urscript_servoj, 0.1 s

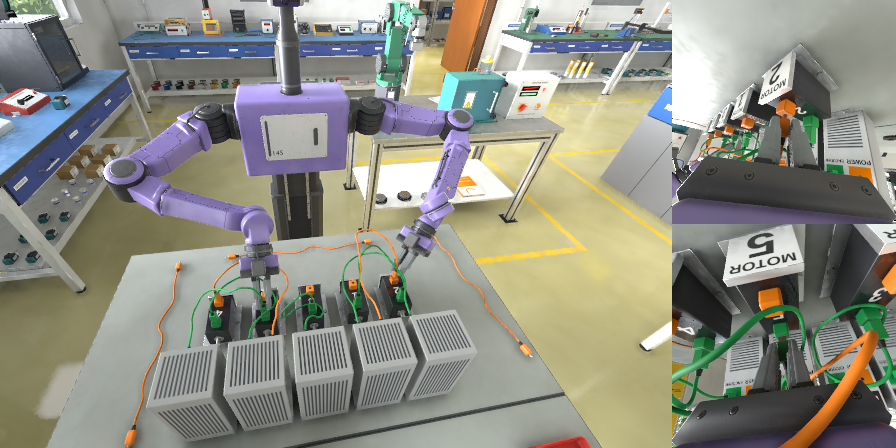R joints 79 46 79 117 -125 -83 111, 544 -132 113, 67 -1 -75, 1 100 0, 15. L joints 72 82 86 116 -68 -39 -24, 489 252 110, 38 -55 -74, 82 57 0, 15. Torso joints 802. Base. Camera 1016 -43 787, -73 15 -66, 18 98 2
servoj([1.3815, 0.8009, 1.3823, 2.0452, -2.1753, -1.4500, 1.9337]) # right
rq_move(215) # right
servoj([1.2588, 1.4258, 1.5074, 2.0180, -1.1933, -0.6879, -0.4223]) # left
rq_move(215) # left
set_torso([0.802])
set_base([0.000, 0.000, 0.0000])

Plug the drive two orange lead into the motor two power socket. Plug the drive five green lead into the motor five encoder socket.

servoj([1.3733, 0.7878, 1.3741, 2.0175, -2.1840, -1.4305, 1.9241]) # right
rq_move(255) # right
servoj([1.2520, 1.4048, 1.4968, 1.9939, -1.2001, -0.6839, -0.4240]) # left
rq_move(255) # left
set_base([0.000, 0.000, 0.0003])
